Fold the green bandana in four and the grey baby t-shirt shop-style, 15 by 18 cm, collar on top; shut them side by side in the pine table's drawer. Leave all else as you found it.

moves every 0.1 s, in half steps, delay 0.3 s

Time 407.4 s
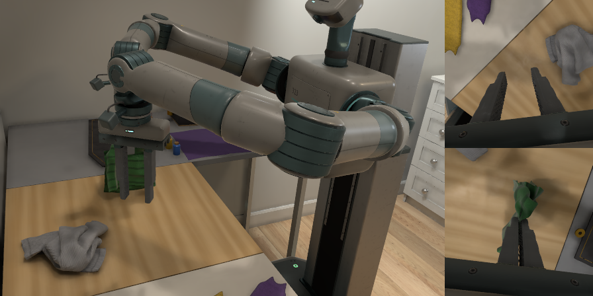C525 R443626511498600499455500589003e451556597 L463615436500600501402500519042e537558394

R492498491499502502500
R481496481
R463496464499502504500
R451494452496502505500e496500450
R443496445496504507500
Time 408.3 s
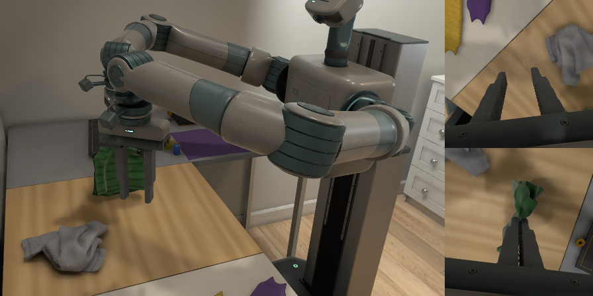C525 R435625503495600498456500590003e451556588 L463615436500600501402500519042e537558394

R434496446496504507500
R433496448496504507500
R433498448496504507500
R431502449497504508500
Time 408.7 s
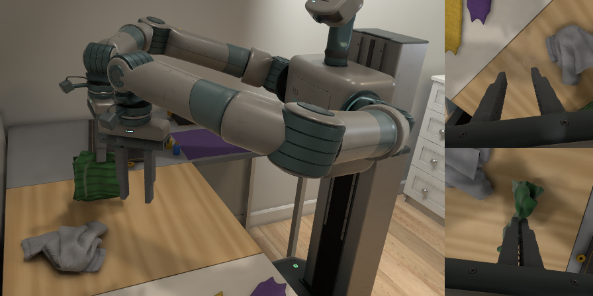C525 R423625493492600496459500591003e451557578 L463615436500600500402500519042e537558394

R431508449497504508500
R434518452497504508500
R438528460496506507500
R448536486490506505500
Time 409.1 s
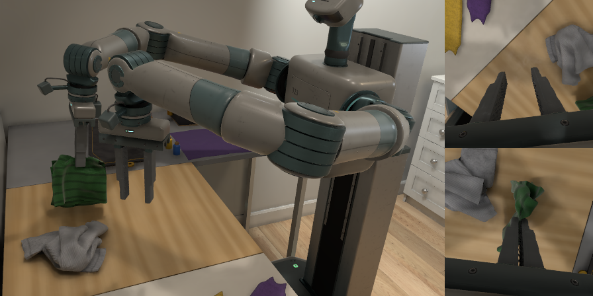C525 R413625486489599495460500592003e451560568 L463615436500600500402500519042e537558394

R457544515485504499500
R467546542482504496500
R471544556481502494500
R474542563482500492500
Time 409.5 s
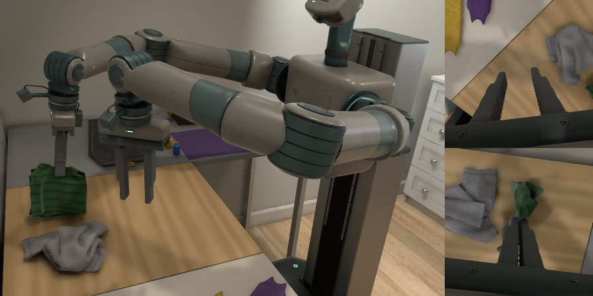C525 R404630480487599493463502593003e451565563 L463615435500600501402500519042e537558394

R474538563480500489500e487538576
R476540564479498489500
R474538563479498489500
R476540564477498488500
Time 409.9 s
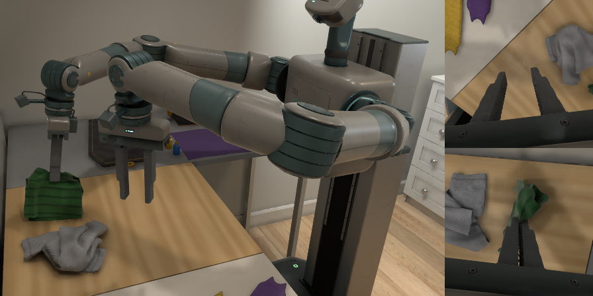C525 R398637488490598483464512592003e448571575 L463615436500600501402500519042e537558394

R477540562477500488500
R477542562477500488500
R478544560475500487500
R478544560474500489500
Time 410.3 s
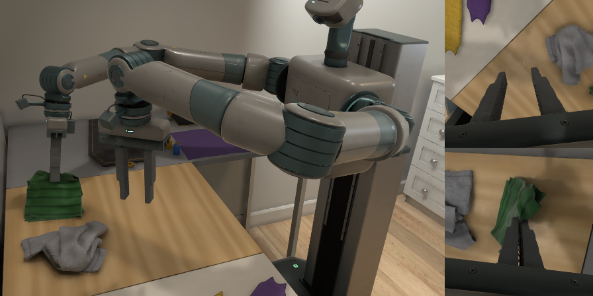C525 R394644499498595470464527589003e447578588 L463615436500600501402500519042e537558394

R478544560474500489500
R478542558474500489500
R479540556472500488500
R483536549476500490500
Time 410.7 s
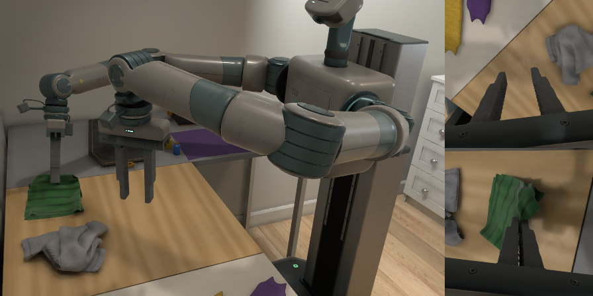C525 R390652509504590457467541585003e448587598 L463615436500600501402500519042e537558394

R487528540480500491500
R492516525
R498506512
hold
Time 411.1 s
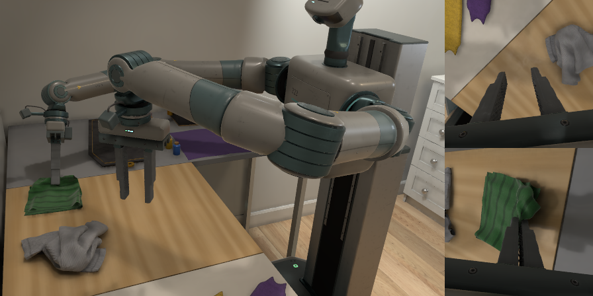C525 R387657516509584447469553579003e449595605 L463615436500600501402500519042e537558394

hold
hold
hold
hold
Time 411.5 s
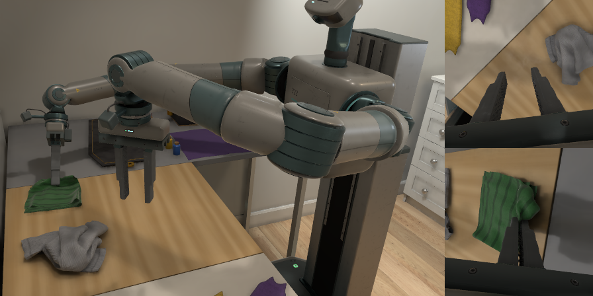C525 R386659519510582443470557577003e449597605 L463615436500600500402500519042e537558394

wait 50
R502498501500500500519
hold
hold
hold
hold
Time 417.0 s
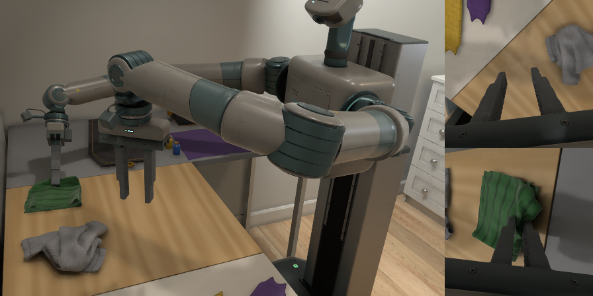C525 R386659518510582443470557577022e449597605 L463615436500600500402500519042e537558395

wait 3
R498498512
R491498527
R481494549501500503500
R477486562503500503500
R485466564509502503500
R497444554516506503500
